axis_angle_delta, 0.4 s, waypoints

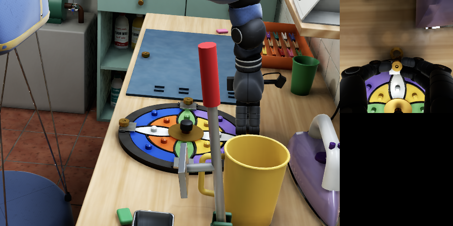R 880 -375 863, 13 2 -99, 3 -100 -2, 19, tips 0 -22 158, 15 20 160, -15 20 159. Base. Camera 869 -1579 1522, -14 88 -46, 98 19 7

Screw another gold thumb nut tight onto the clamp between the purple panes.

position: 0.0 0.1 0.0; rotation: -0.13 0.00 0.99 19.9; gripper: 0.0; thumb: 0.0 1.3 -0.6; index: 0.0 -1.0 -0.4; middle: 0.0 -0.9 -0.4
base: 0.0 0.0 0.0
